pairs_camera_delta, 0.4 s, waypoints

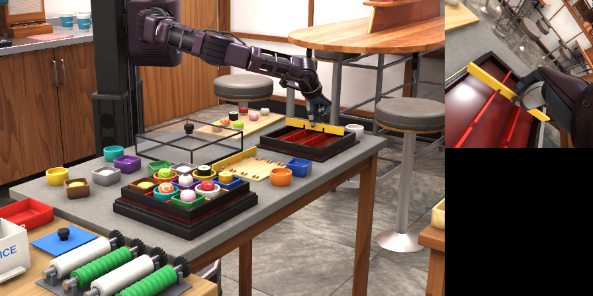R 289 -77 1922, -2 96 28, 63 -20 75, 0, tips 13 32 104, 20 44 105, 6 45 105, -9 36 47, -18 35 42. Base. Camera 607, -1 -95 -32

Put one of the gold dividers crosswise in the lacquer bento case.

position x=+1 y=+5 z=+2 rotation rx=-0.6 ry=+3.2 rz=+1.2 grip=+1 thumb thumb_x=+3 thumb_y=+16 thumb_z=-6 index index_x=-2 index_y=-8 index_z=-4 middle middle_x=-2 middle_y=-9 middle_z=-4 ring ring_x=+0 ring_y=+1 ring_z=+0 little little_x=+0 little_y=+0 little_z=+0 | base forward=+0 left=+0 turn_left=+0.0
